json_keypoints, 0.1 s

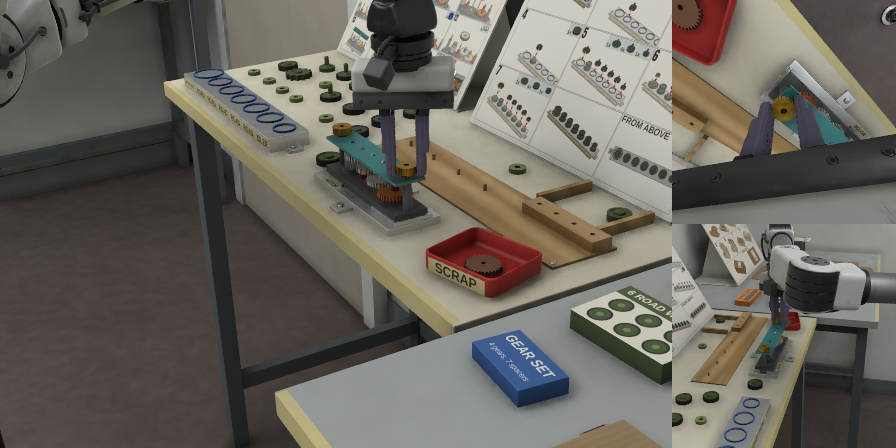R 708 -28 79, 0 -1 -100, -96 29 0, 24. Camera 479 -1052 508, 13 89 -43, 98 -17 -6
{"arm": {"points": [708.1, -27.3, 199.4, 729.2, -34.7, 79.5, 687.4, -21.8, 79.4]}}

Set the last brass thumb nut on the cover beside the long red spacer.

{"arm": {"points": [708.5, -27.4, 199.5, 720.6, -40.1, 79.5, 695.8, -16.4, 79.4]}}
